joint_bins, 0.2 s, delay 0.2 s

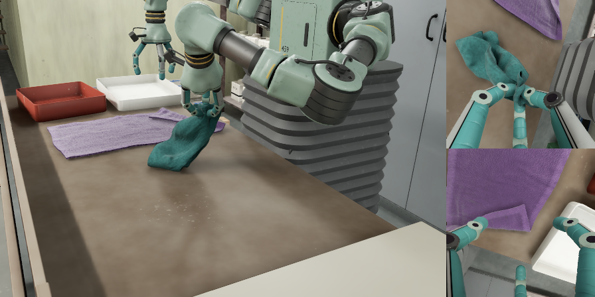R joints 116 59 -113 121 -109 100 -58, 411 -295 155, 0 1 -100, -9 -100 -1, 107, tips 0 -62 147, 53 31 147, -53 31 147. L joints 71 39 -57 102 -114 122 -102, 436 127 152, -28 -43 -86, -48 -71 52, 5, tips 0 6 147, 11 -8 147, -10 -8 146. Torso joints 330. Base. Camera 838 1010 440, -42 -83 -37, -89 45 2

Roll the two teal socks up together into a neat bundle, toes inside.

128 128 128 128 128 128 128 192 128 128 128 128 128 128 128 128 128 116 139 137 102 142 120 113 0 128 128 128 128 128 128 128 128 128 128 128 128 128
